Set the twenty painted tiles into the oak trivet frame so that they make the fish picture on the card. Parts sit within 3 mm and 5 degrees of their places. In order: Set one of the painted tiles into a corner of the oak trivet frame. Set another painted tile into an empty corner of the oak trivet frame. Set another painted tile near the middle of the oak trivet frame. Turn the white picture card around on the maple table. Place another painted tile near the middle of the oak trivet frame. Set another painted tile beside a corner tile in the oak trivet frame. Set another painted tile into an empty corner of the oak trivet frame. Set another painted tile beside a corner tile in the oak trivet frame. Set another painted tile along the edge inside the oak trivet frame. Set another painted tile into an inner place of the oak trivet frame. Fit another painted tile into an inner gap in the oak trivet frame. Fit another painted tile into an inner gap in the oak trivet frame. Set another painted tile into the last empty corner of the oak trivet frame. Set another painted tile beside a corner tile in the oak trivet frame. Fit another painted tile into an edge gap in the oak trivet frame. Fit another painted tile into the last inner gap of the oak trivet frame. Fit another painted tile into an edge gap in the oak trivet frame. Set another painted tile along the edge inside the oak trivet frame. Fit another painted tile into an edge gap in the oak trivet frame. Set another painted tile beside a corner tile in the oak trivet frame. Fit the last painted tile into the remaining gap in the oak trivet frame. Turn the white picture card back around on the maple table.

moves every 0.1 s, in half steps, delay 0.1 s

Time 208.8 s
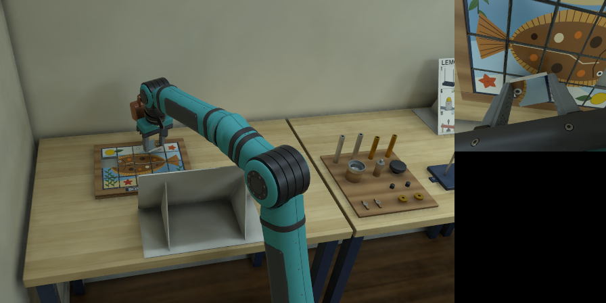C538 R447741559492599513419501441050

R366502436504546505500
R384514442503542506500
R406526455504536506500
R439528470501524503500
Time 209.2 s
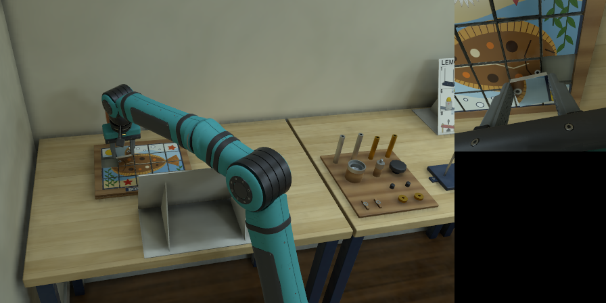C538 R423742548495598517406501466050

R468522482
R489510493500504500500
R499502496
hold
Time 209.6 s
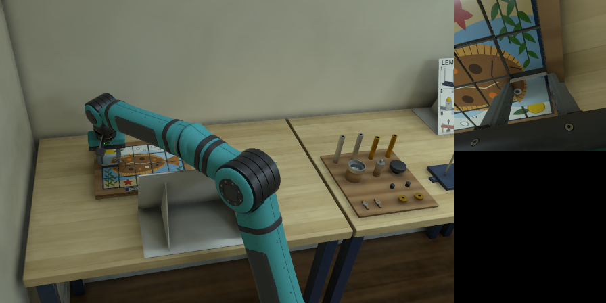C538 R415747544496598518403500476050

hold
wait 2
R504496499
hold
R504496499
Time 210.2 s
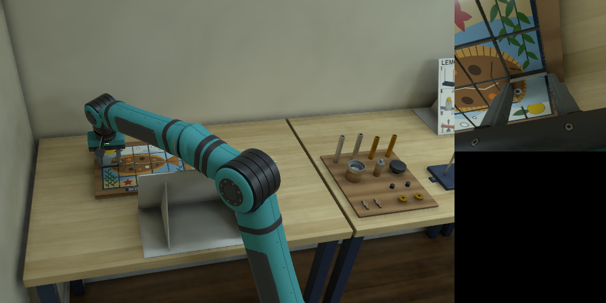C538 R415747544496598518403500477050

hold
hold
R502500499499500504500
R500502498499498506500
R500504498
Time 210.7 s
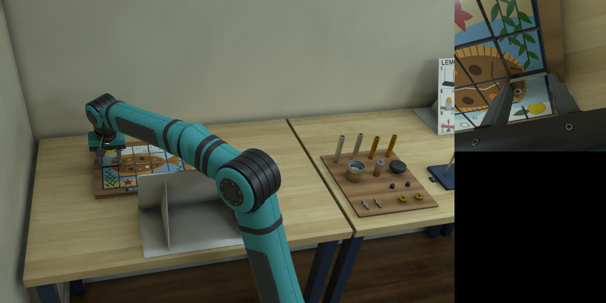C538 R415747544496598518403500477050

R500504498
hold
R502500499500500500511
hold
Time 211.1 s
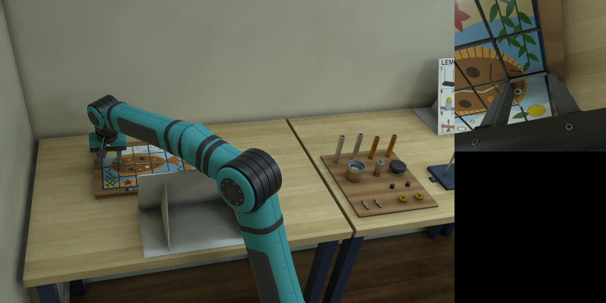C538 R415749544493598518403498476050

hold
R500498498
hold
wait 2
R502486499
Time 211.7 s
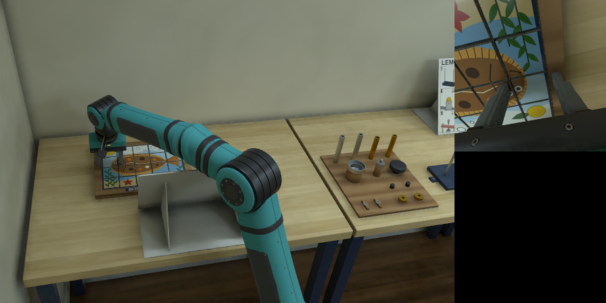C538 R415749544494598517403498476061

R505472497500500502540
R511444499500500502540
R519420499500500500539
R535408500
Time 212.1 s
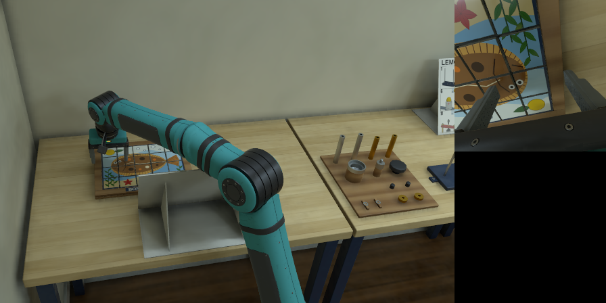C538 R416745544493598517403497476093

R553406503
R569406503
R580402503
R583402504
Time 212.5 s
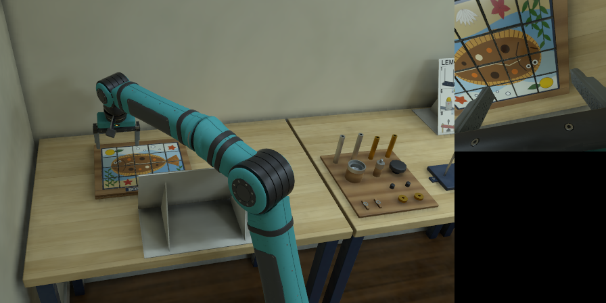C538 R425728545493598517403498476110

R583404504
R575414504
R562426501
R543448500
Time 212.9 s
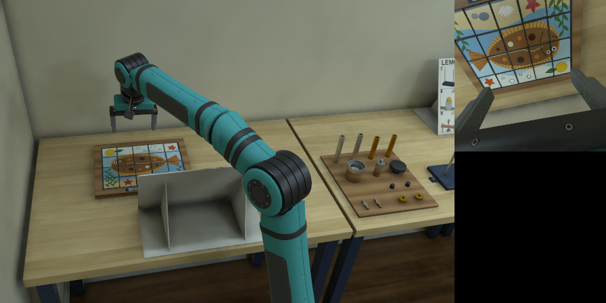C538 R437714545493598517403497476110

R525470500
R513486499
hold
hold
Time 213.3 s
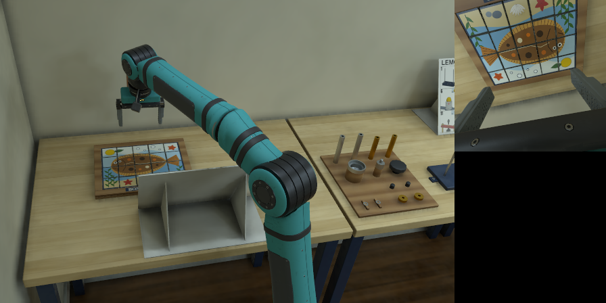C538 R442707546493598517403498476110

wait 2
R500490498
R502478499502500500460
R508452494500504502460
R516426483500512502460
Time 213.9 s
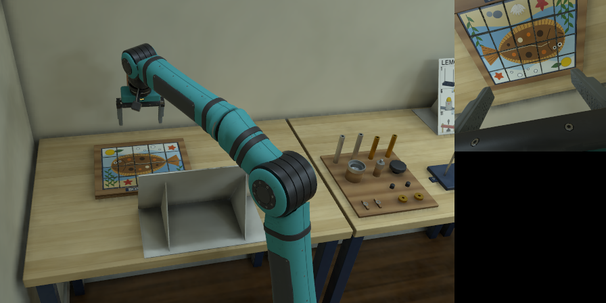C538 R442706546493598518403498476102

R539404460495530505470
R563394436492546507500
R589400410490562508500
R603416395489570507500
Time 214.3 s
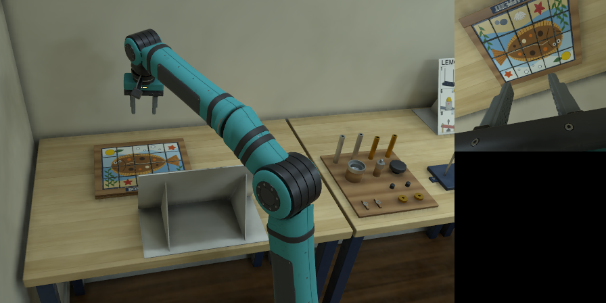C538 R448692541494598516401495490050

R610446388488574506500
R612470385489574505500
R613488384489576505500
R614496384489576504500
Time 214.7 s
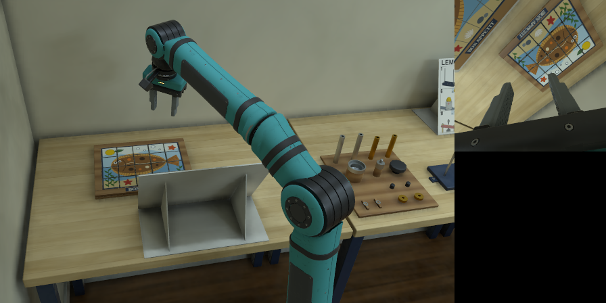C538 R466681523495599512406491533050

R615500384488576503500
R614500384488576503500
R614498384488576502500
R613498384489576500500
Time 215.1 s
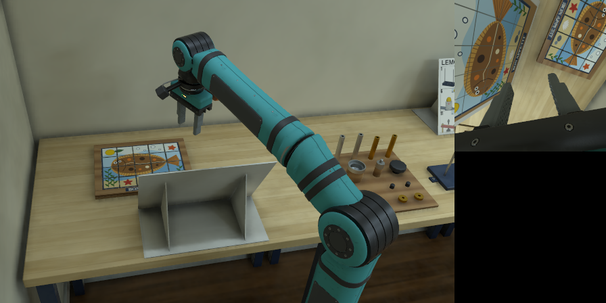C538 R485681503497600508431492572050

R613500385490576500500
R609500388491576499500
R597500401492568499500
R578500420492558498500
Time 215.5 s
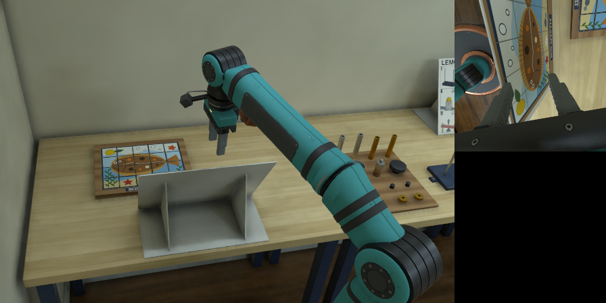C538 R504681483498600503470496595050

R552500447495538497500
R528500471496522498500
hold
hold
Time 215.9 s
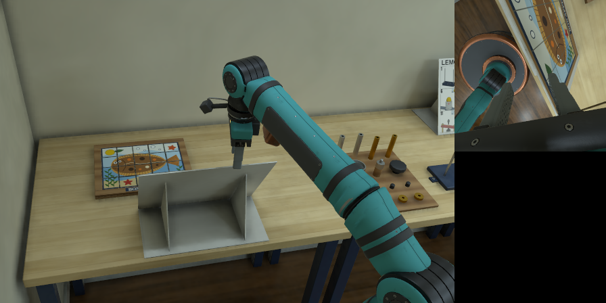C538 R515681473499600501497499600050

hold
hold
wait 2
R498500496
hold
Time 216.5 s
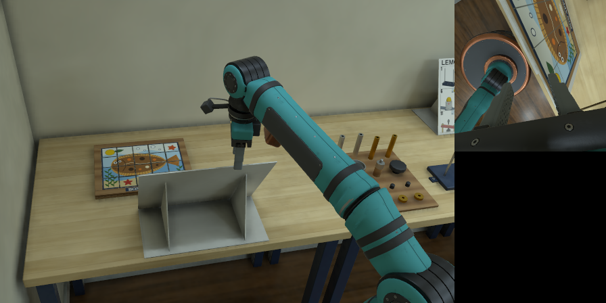C538 R515681472500600500498500600050

hold
hold
R500500498502500498500
R502504500508500496500
R504516504518498488500
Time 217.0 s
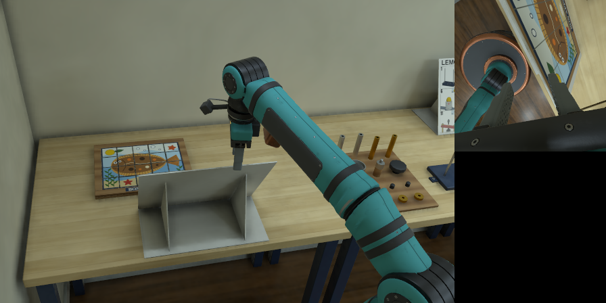C538 R515681472500600501498499600050

R508526508528494483500
R508534512539492477500
R509536516545490474500
R513538519548492473500
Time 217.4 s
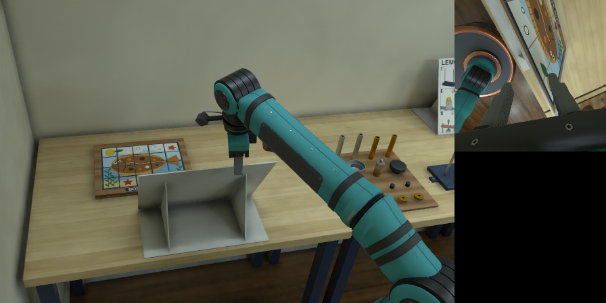C538 R516686474511598518494483598050

R514538523546492473500
R517536530543492476500
R518532533539492477500
R514524525531494483500
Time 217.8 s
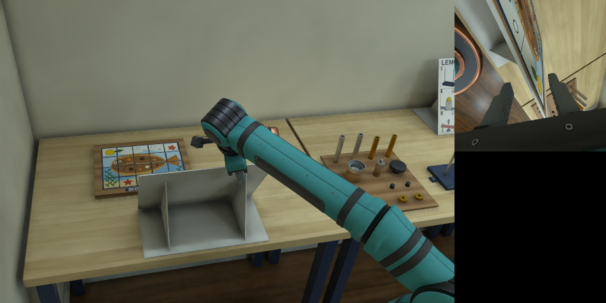C538 R519693479524587544484459590050

R509516516521496488500
hold
hold
hold
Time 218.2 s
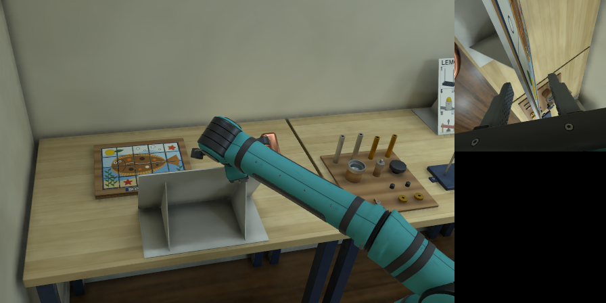C538 R520696482529579554479450584050

hold
R499500498500500500460
R499500498500500500460
R500498498500500500460
R500498498500500500477
